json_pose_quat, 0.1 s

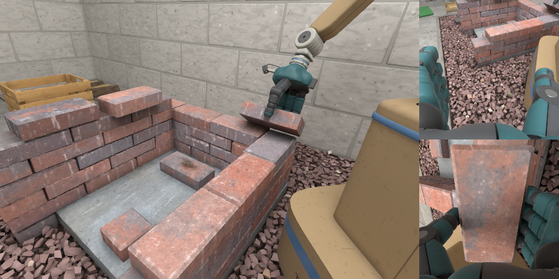R 173 -493 310, 46 33 -82, -59 -58 -56, 93, tips 0 -58 180, 43 61 184, 14 61 184, -14 61 184, -43 61 184. L 377 356 412, 36 -86 -36, -93 -38 -1, 156, tips 0 97 180, 43 -93 183, 14 -93 183, -14 -93 183, -43 -93 183. Camera 513 158 581, -16 -87 -47, -99 16 4
{"right": {"position": [0.173, -0.493, 0.310], "rotation": [0.254, -0.877, 0.379, -0.152], "gripper": 0.093, "thumb": [0.000, -0.058, 0.180], "index": [0.043, 0.061, 0.184], "middle": [0.014, 0.061, 0.184], "ring": [-0.014, 0.061, 0.184], "little": [-0.043, 0.061, 0.184]}, "left": {"position": [0.377, 0.356, 0.412], "rotation": [0.313, 0.683, -0.461, 0.473], "gripper": 0.156, "thumb": [0.000, 0.097, 0.180], "index": [0.043, -0.093, 0.183], "middle": [0.014, -0.093, 0.183], "ring": [-0.014, -0.093, 0.183], "little": [-0.043, -0.093, 0.183]}}

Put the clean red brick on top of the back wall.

{"right": {"position": [0.178, -0.489, 0.309], "rotation": [0.201, -0.892, 0.383, -0.130], "gripper": 0.078, "thumb": [0.000, -0.040, 0.179], "index": [0.043, 0.051, 0.184], "middle": [0.014, 0.051, 0.184], "ring": [-0.014, 0.051, 0.184], "little": [-0.043, 0.051, 0.184]}}
